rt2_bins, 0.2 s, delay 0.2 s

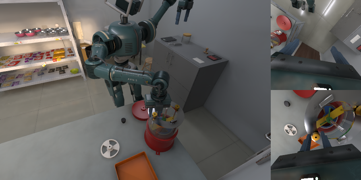R 569 -305 277, 0 0 -100, 67 75 0, 33. L 318 270 567, 0 0 -100, 0 100 0, 110. Base. Camera 763 -653 775, -52 54 -66, 72 70 1

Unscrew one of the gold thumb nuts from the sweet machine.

0 128 128 127 128 127 47 178 128 128 128 128 128 128 0 128 128 128
